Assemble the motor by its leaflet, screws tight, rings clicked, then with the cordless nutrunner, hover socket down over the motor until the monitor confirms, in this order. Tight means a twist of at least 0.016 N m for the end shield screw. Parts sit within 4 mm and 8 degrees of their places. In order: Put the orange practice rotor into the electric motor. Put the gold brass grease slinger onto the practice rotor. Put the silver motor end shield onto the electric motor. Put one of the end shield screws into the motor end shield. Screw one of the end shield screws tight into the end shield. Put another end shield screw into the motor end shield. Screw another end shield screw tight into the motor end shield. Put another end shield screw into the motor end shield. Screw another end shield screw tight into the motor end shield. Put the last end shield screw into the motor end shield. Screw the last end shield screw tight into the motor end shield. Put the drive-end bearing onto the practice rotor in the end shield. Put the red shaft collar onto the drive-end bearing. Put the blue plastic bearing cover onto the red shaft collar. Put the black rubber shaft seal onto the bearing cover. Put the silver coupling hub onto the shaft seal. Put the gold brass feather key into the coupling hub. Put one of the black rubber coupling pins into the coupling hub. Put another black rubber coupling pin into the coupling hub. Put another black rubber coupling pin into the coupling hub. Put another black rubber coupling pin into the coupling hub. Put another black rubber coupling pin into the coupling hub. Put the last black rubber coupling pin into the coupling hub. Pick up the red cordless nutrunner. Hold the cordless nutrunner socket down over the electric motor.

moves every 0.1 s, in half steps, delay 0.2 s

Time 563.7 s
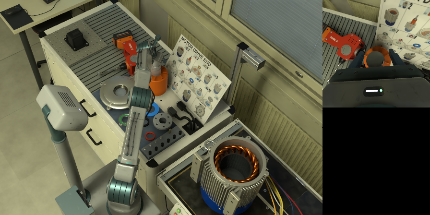C553 R506890621528582550587500451075e486829505

R499500498500500500461
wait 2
R501482498
R502464499
R502438499
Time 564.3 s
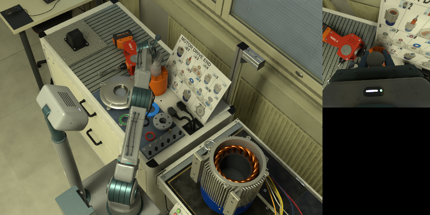C553 R506890621528582550587500451039e486829505

R499416496
R496402493502500499500
R500406492
R507408486
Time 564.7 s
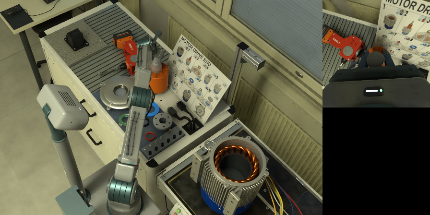C553 R506882621528582549587500451039e486828504

R516414475
R535414453
R551422433
R560428420
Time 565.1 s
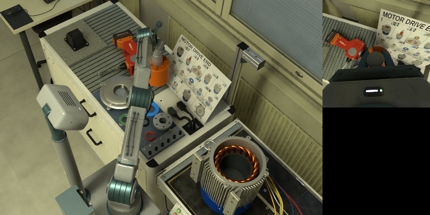C553 R507865619528582549587500451039e486825502

R561432416e533438427
R558432414
R560432412
R558432412
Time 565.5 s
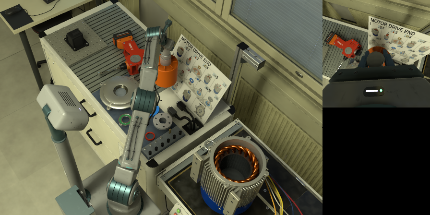C553 R519852605528582550587500451039e492812489

R558432412
R556434413
R555432411
R555434409
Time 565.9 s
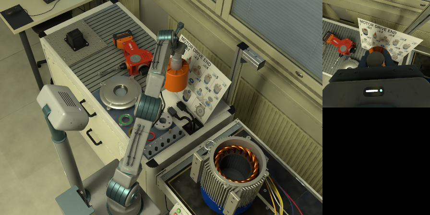C553 R531841588528582550587500451039e495802474

R553434410
R551434410
R550434408
R550434406500502500500
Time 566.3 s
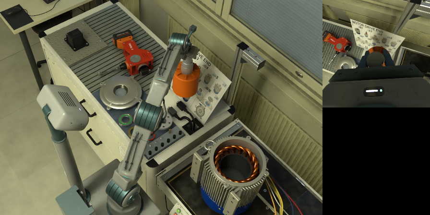C553 R543829570528582550587500451039e496795460

R550434406
R546434407
R546436407
R545440403
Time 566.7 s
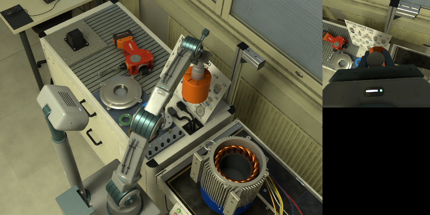C553 R554817552528582550587500451039e494792450

R546444401
R545452397
R545458395
R544464393
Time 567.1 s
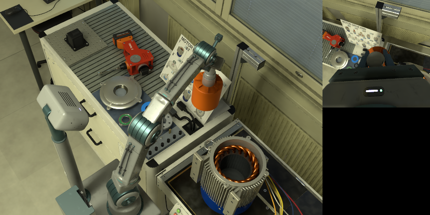C553 R563806533528582550587501451039e493790442

R544470393
R541480390
R541486390
R539490388
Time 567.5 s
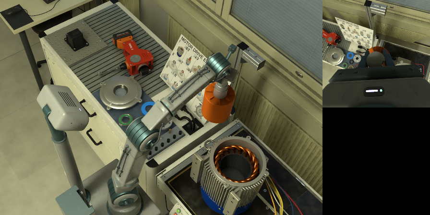C553 R573800512528582550587500451039e492788436

R536490387
R535492388
R534492386
R532494386
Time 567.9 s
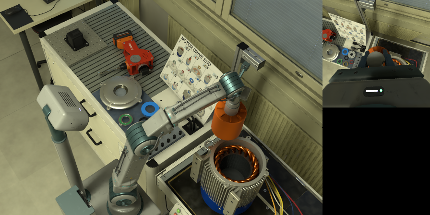C553 R582799490528582550587500451039e491788431

R531500390
R522522410
R514544434
R503552466
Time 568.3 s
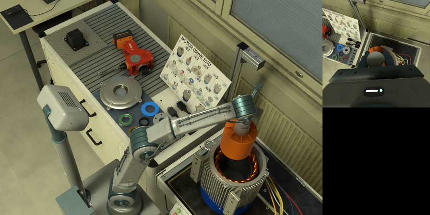C553 R589800467528582550587500451039e494789427

R497542488
R494530500
R494520500
R495512497
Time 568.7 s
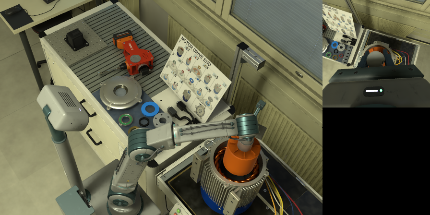C553 R592811458529582550587499451039e491788426

R495508497
R497502497
R497496497498500501500
hold
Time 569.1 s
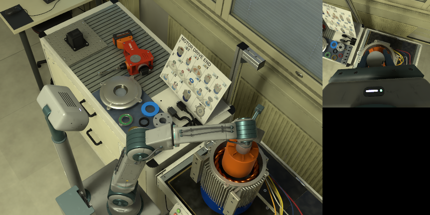C553 R592816458529581550587500451039e490787426

hold
R495496497
R495498497
hold
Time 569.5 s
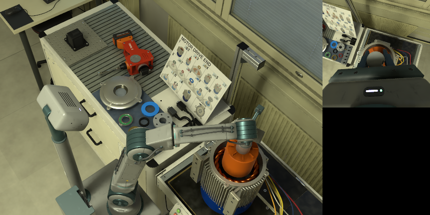C553 R592816458528582550587500451039e490788426

hold
hold
R497490497498500501500
R497494497
R497510497
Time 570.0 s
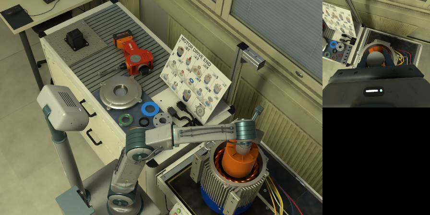C553 R592817458528582550587500451039e489787426

R495528497
R495546497
R497556497
R497562497
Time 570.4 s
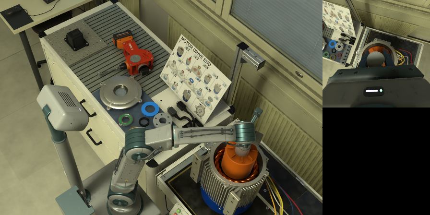C553 R592822459528582550587500451039e489787426

R497562495
R495560495
R495556495
R495548497
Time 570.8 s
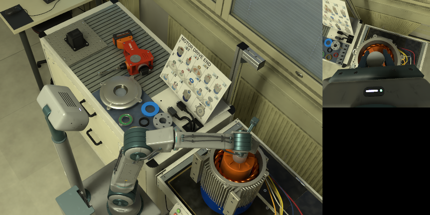C553 R592837459529582550587500451039e488787426

R497538497
R497532497
R497532497
R495530497
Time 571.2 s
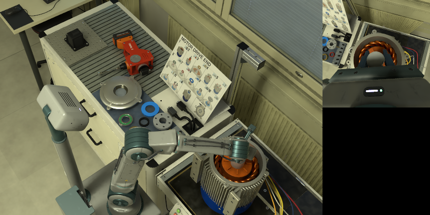C553 R592848459529582550587500450039e488787426

R495526495
R495518495
R497510497
R497502497
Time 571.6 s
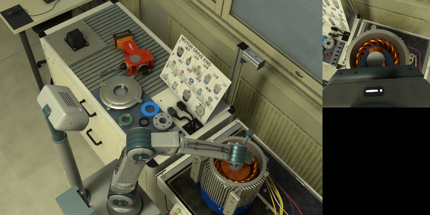C553 R592856458529582550587500450039e490788426

R497498497
hold
hold
hold
R497496497
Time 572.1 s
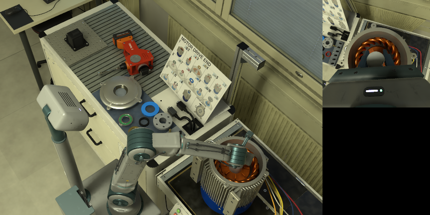C553 R592858458528582550587500451039e491788426

R495498497
R497500497
R497502497
hold
hold
hold
R497492497
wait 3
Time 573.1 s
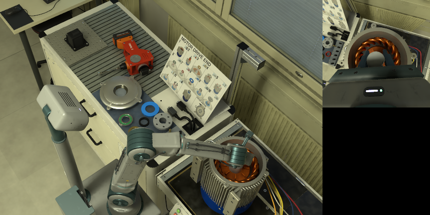C553 R592858458528582550587500451039e491788426

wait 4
R498498499500500500521
hold
hold
hold
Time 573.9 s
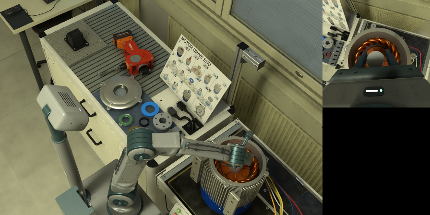C553 R592858458529582550587500451060e491788426

R500500500
R500490500
R500476500
R500456500
